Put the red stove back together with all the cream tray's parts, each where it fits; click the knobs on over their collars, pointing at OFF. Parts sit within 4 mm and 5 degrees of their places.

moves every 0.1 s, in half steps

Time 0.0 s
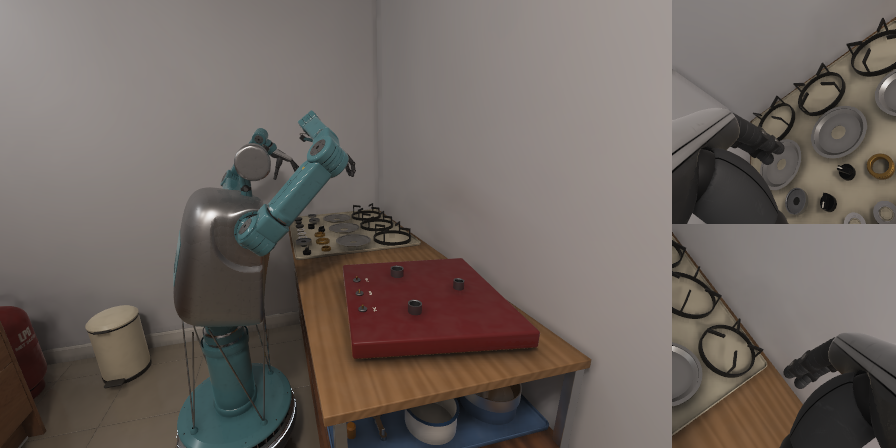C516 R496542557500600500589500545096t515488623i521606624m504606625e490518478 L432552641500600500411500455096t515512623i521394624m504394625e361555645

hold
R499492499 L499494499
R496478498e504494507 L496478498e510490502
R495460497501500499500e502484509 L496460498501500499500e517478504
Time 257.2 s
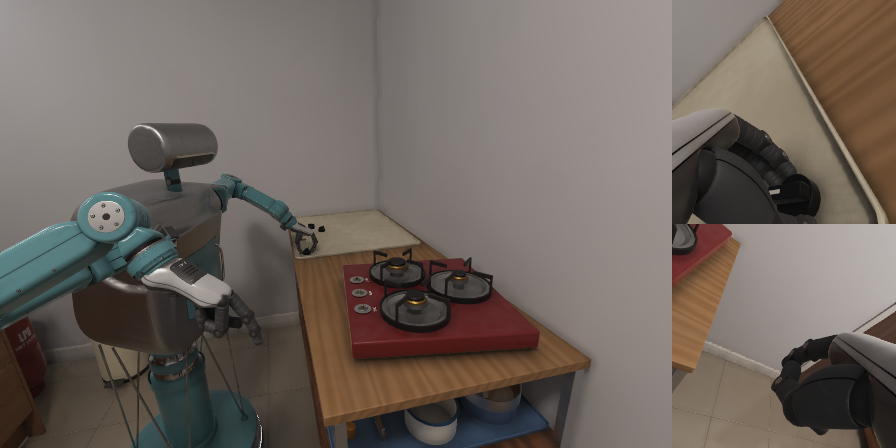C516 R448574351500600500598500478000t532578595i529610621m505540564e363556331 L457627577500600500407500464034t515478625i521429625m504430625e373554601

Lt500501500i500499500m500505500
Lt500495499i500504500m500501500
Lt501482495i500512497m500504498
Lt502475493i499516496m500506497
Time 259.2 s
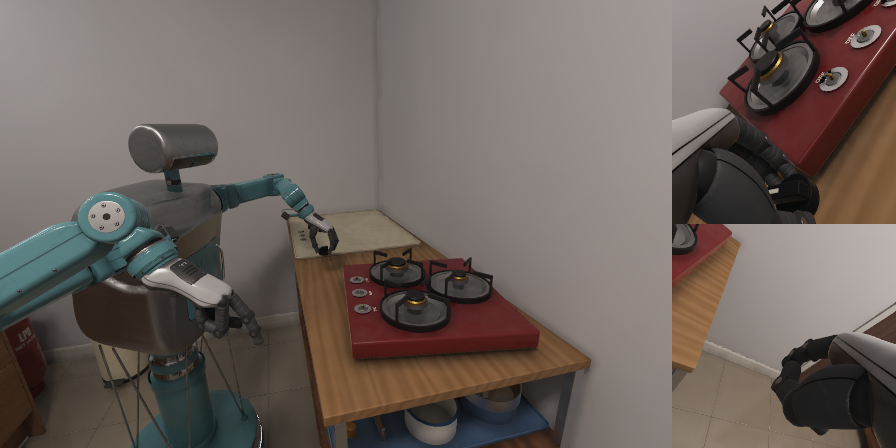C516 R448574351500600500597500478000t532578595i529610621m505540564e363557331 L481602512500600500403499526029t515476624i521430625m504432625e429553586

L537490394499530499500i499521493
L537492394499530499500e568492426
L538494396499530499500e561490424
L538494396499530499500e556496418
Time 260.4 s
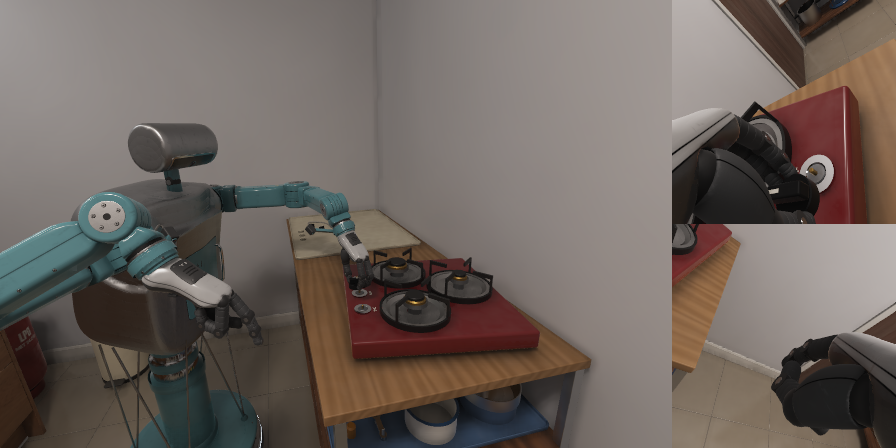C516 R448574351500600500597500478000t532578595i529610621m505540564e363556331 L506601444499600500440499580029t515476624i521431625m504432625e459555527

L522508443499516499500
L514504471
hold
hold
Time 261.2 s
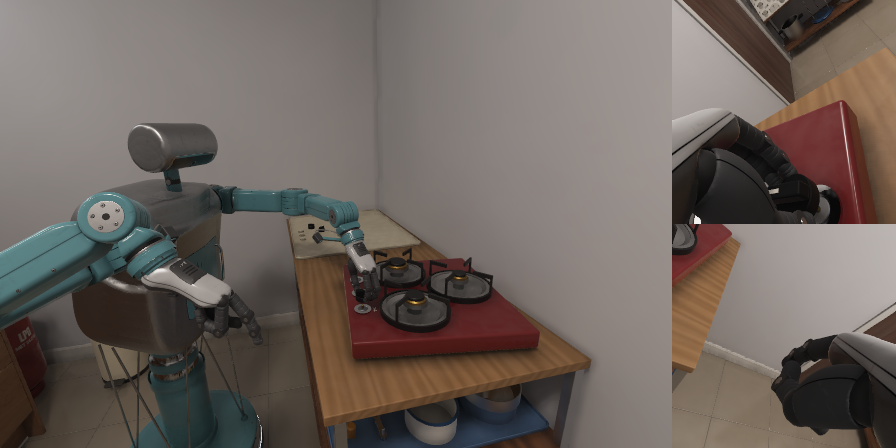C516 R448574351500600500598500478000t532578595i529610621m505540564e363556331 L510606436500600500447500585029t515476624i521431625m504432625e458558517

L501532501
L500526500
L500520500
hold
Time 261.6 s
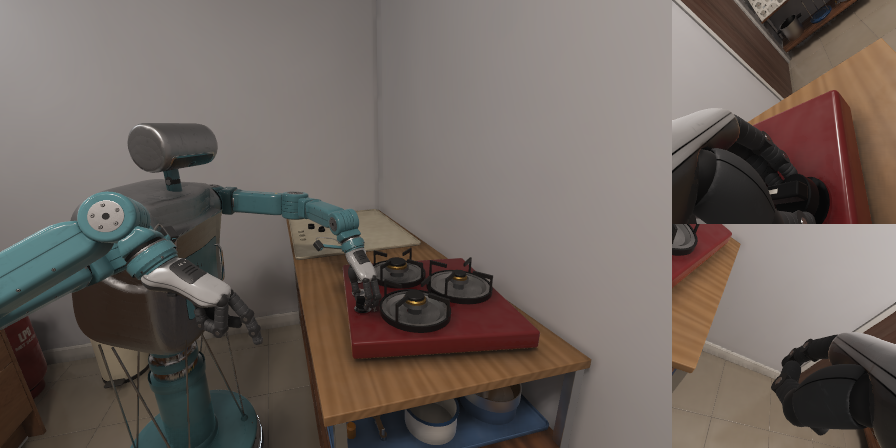C516 R448574351500600500598500478000t532578595i529610621m505540564e363556331 L510611436500600500447500585029t515476624i521431625m504433625e458561517

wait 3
L500504500
hold
L501506501
L501508501
L501512501
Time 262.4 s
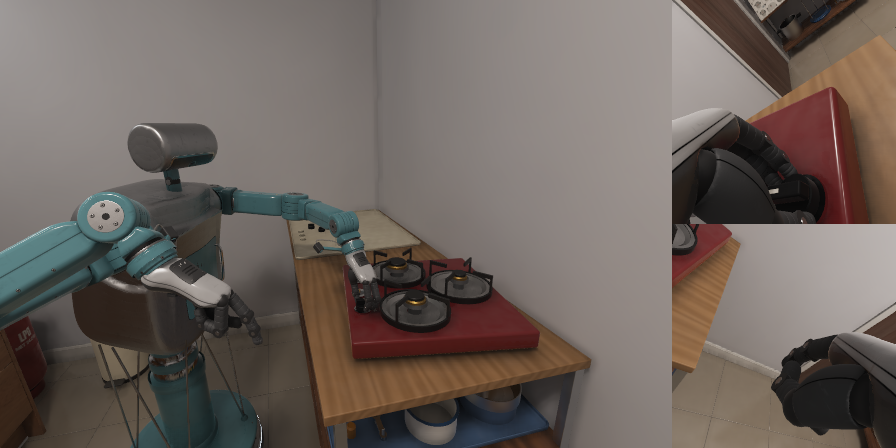C516 R448574351500600500598500478000t532578595i529610621m505540564e363556331 L510612436500600499447500585029t515476624i521431625m504433625e458562517

L500518500e500500497
L500524500
L501532501
L501532501
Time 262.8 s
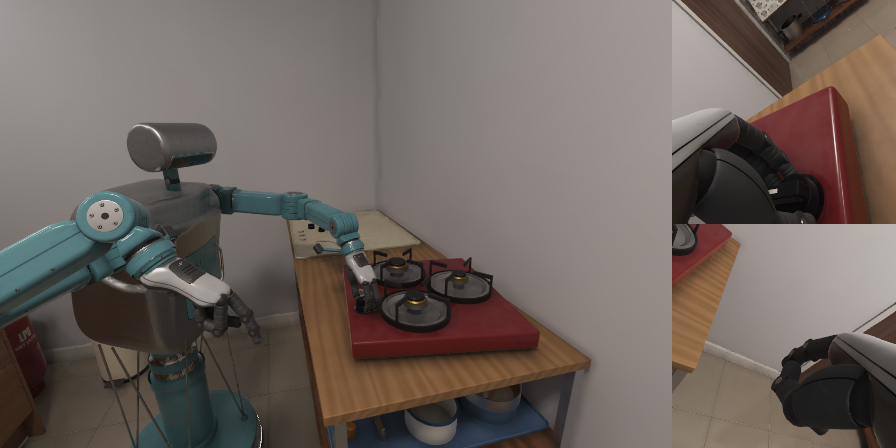C516 R448574351501600500598499478000t532578595i529610621m505540564e363556331 L510613436501600499447501585029t515477624i521432625m504434624e458562517

L501526501
L501514501
L501502501
L501498501
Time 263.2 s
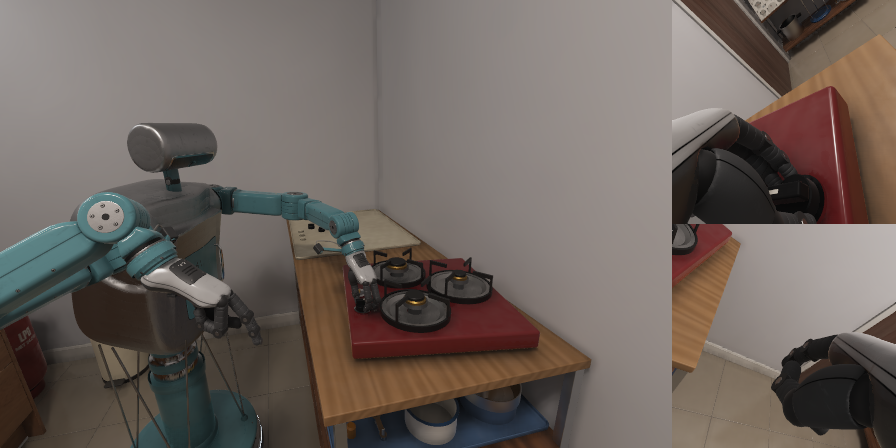C516 R448574351500600500597500478000t532578595i529610621m505540564e363556331 L510612436500600500447500585029t515477624i521432625m504434624e458561517

L501496501
L501496501
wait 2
L501498501t501483496i500510498m500505499
L501500501t500501500i500501500m500501500
Li500499500m500499500
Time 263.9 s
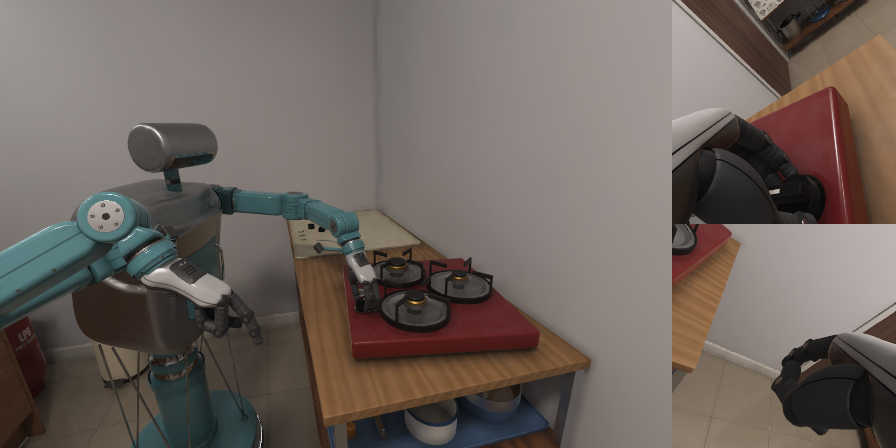C516 R448574351500600500598500478000t532578595i529610621m505540564e363556331 L510612436500600500447500585031t516478624i522431625m504433625e458561517

L500502500t500501500i499499500m500498500
Lt500501500i499498500m500498500
L500496500t500502500i500498500m500497500
L500470500t499507500i500492500m500492500
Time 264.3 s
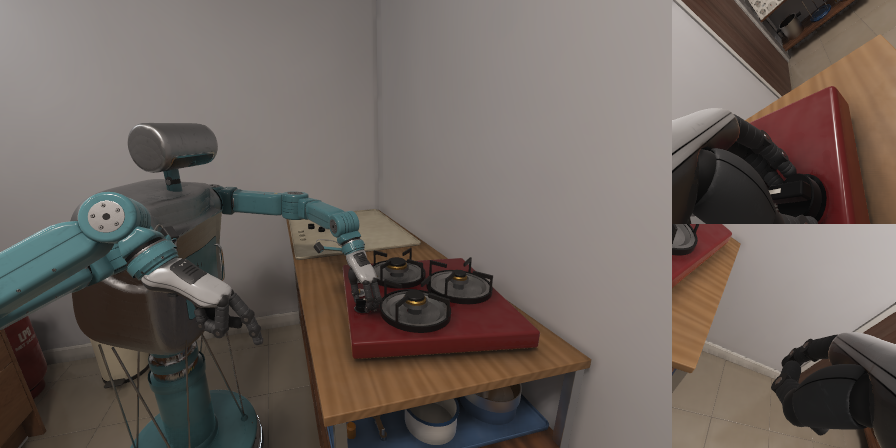C516 R448574351500600500598500478000t532578595i529610621m505540564e363556331 L510611437500600500447500585037t516481625i521428625m504430625e458561517

L498444504t499505500i500492500
L492438534500490500500t500502500i500496500
L485450567500480500500e505460581
L478468592500472500500i500502500m500499500
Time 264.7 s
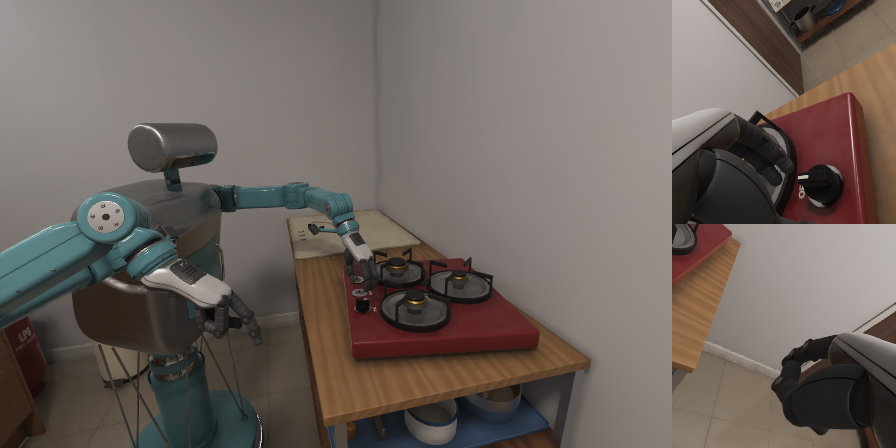C516 R448574351500600500598500478000t532578595i529610621m505540564e363556331 L508599446500600500439501579046t515484625i521422625m504423625e459554526

L476486602500468500500i500501500
L476496608501466501500
L475500611501464501500
L475502611500464503500e469490595
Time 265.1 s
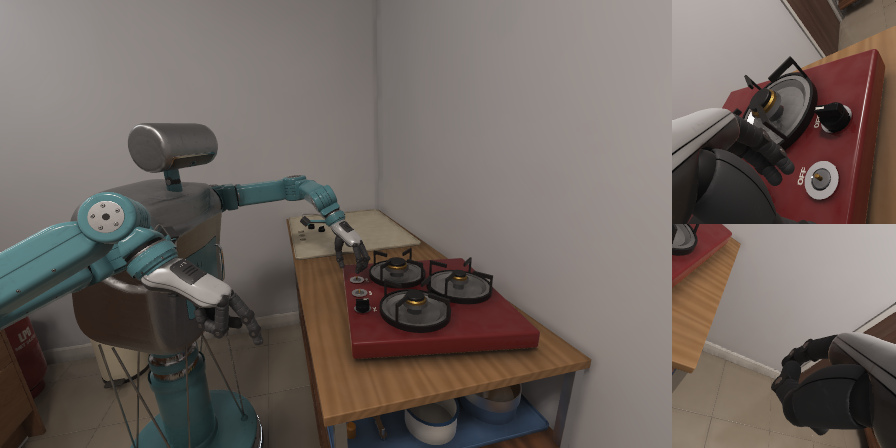C516 R448574351500600500598500478000t532578595i529610621m505540564e363556331 L502598469501600500421501561046t515484625i521423625m504423625e455551549

L477502609500466503500
L476504608501466501500
L476506608500466500500
L477506609501466501500
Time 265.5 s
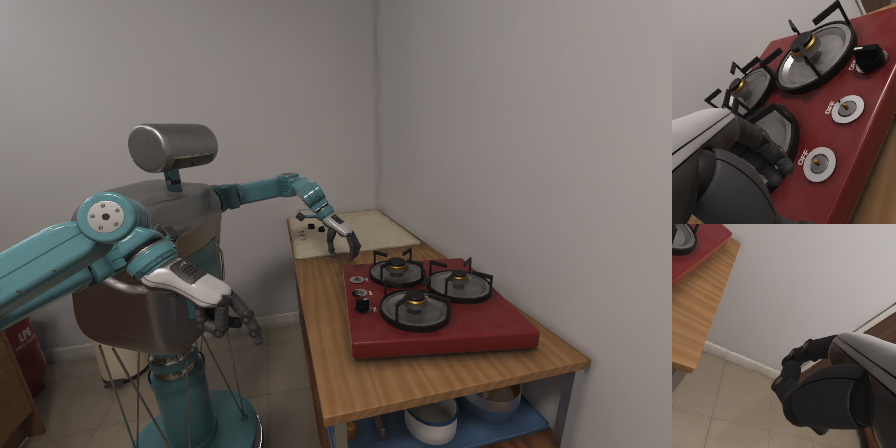C516 R448574351500600500598500478000t532578595i529610621m505540564e363556331 L497599492501600499408501539046t515484625i521423625m504423625e446551568

L477506609501464501500e445498571
L476508608501464501500e441498566
L476508608501466501500e439502560
L476508608501466501500e433504560
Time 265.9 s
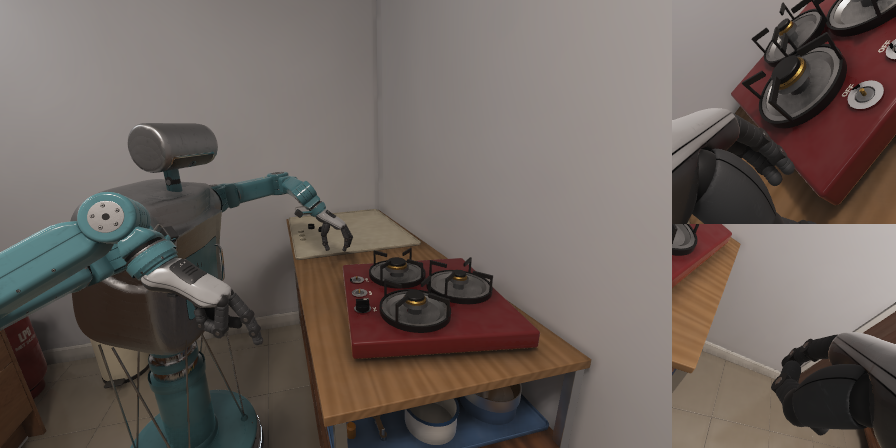C516 R448574351500600500598500478000t532578595i529610621m505540564e363556331 L491600516501600499401501514046t515484625i521423625m504423625e433551583

L476508608501466501500
L477508609501466501500
L476508608500466500500
L476508608500466500500
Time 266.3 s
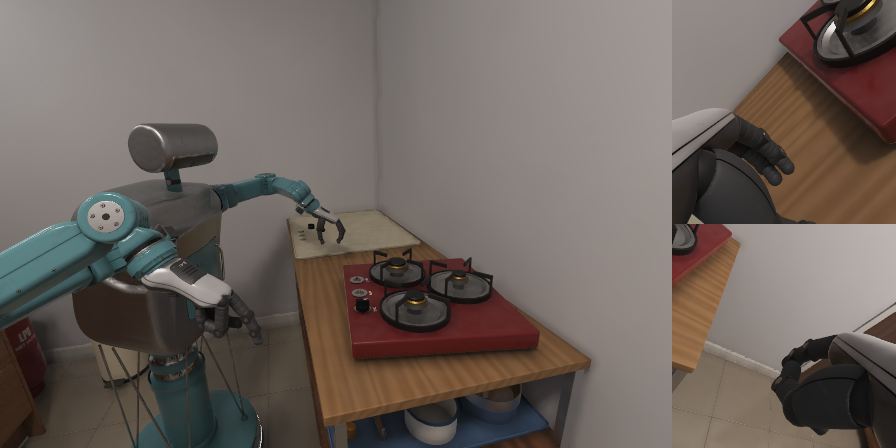C516 R448574351500600500598500478000t532578595i529610621m505540564e363556331 L485602539501600499401501488046t516484625i521423625m504423625e417553593

L477508606501466501500
L477510606501466501500
L476510608500464500500
L476510608500464500500
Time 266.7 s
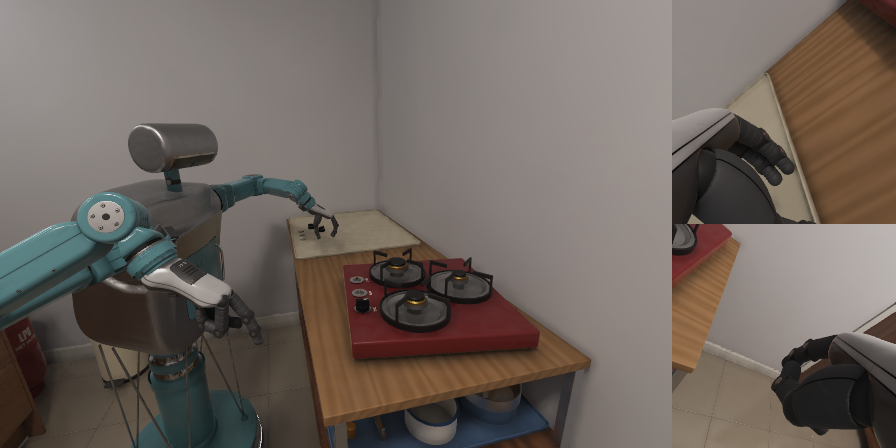C516 R448574351500600500598500478000t532578595i529610621m505540564e363556331 L480604562501600499407500463046t516484625i521423625m504423625e401554599

L477510609503466500500
L477510609503466500500
L476510608500466500500
L477510606500466500500
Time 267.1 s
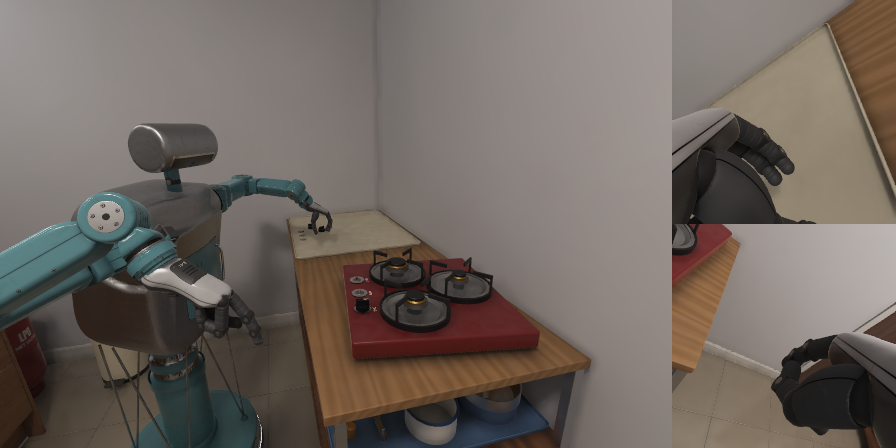C516 R448574351500600500598500478000t532578595i529610621m505540564e363556331 L475606586501600499420500440046t516484625i521423625m504423625e388554601

L477512606501466501500e463504504
L476512608501466501500e469508504
L476512608500464500500
L476510608501464499500
